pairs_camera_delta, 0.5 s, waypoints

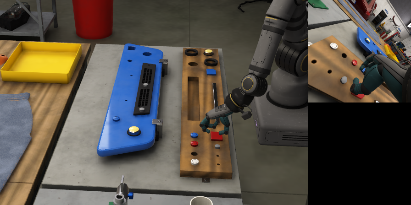R 196 103 1670, -2 86 50, -97 -13 19, 16, tips 14 20 91, 14 60 92, 5 37 62. Base. Camera 969, 2 -86 -50

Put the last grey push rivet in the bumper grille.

position x=+11 y=+47 z=+11 rotation rx=+0.2 ry=+0.2 rz=+0.3 grip=+1 thumb thumb_x=+0 thumb_y=+0 thumb_z=+0 index index_x=+0 index_y=+0 index_z=+0 middle middle_x=+0 middle_y=+0 middle_z=-1 | base forward=+0 left=+0 turn_left=+0.0
